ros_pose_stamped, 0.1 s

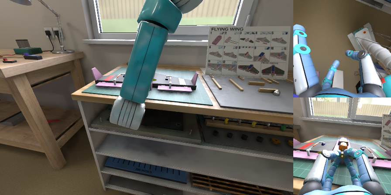R 538 -299 69, 76 -65 3, -48 -59 -64, 12, tips 0 -12 123, 13 0 122, 0 13 123, -12 0 123. L 397 253 196, 0 0 -100, 24 -97 0, 26, tips 0 20 123, 96 0 108, 0 -19 123, -93 0 111. Base. Head -36 28. Camera 151 -53 232, 72 -52 -46, -58 -81 0
right_pose: {position: {x: 0.5384, y: -0.2987, z: 0.0693}, orientation: {x: 0.530, y: -0.450, z: 0.719, w: 0.004}}
right_gripper: {position: 0.0118}
right_thumb: {thumb_x: 0.0000, thumb_y: -0.0121, thumb_z: 0.1232}
right_index: {index_x: 0.0134, index_y: 0.0000, index_z: 0.1223}
right_middle: {middle_x: 0.0000, middle_y: 0.0131, middle_z: 0.1229}
right_ring: {ring_x: -0.0124, ring_y: 0.0000, ring_z: 0.1227}
left_pose: {position: {x: 0.3973, y: 0.2533, z: 0.1958}, orientation: {x: 0.993, y: 0.121, z: -0.001, w: 0.001}}
left_gripper: {position: 0.0260}
left_thumb: {thumb_x: 0.0000, thumb_y: 0.0199, thumb_z: 0.1232}
left_index: {index_x: 0.0959, index_y: 0.0000, index_z: 0.1084}
left_middle: {middle_x: 0.0000, middle_y: -0.0195, middle_z: 0.1233}
left_ring: {ring_x: -0.0931, ring_y: 0.0000, ring_z: 0.1113}
base: {forward: 0.0000, left: 0.0000, turn_left: 0.000}
head: {pan: -0.621, tilt: 0.481}

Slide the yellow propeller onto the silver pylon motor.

right_pose: {position: {x: 0.5382, y: -0.2986, z: 0.0691}, orientation: {x: 0.530, y: -0.451, z: 0.718, w: 0.004}}
right_gripper: {position: 0.0000}
right_thumb: {thumb_x: 0.0000, thumb_y: -0.0070, thumb_z: 0.1208}
right_index: {index_x: 0.0075, index_y: 0.0000, index_z: 0.1197}
right_middle: {middle_x: 0.0010, middle_y: 0.0059, middle_z: 0.1197}
right_ring: {ring_x: -0.0081, ring_y: 0.0000, ring_z: 0.1206}
left_pose: {position: {x: 0.3972, y: 0.2533, z: 0.1958}, orientation: {x: 0.993, y: 0.121, z: -0.001, w: 0.001}}
left_gripper: {position: 0.0256}
left_thumb: {thumb_x: 0.0000, thumb_y: 0.0200, thumb_z: 0.1232}
left_middle: {middle_x: 0.0000, middle_y: -0.0196, middle_z: 0.1233}
left_ring: {ring_x: -0.0964, ring_y: 0.0000, ring_z: 0.1081}
base: {forward: 0.0002, left: 0.0000, turn_left: 0.000}
head: {pan: -0.619, tilt: 0.481}
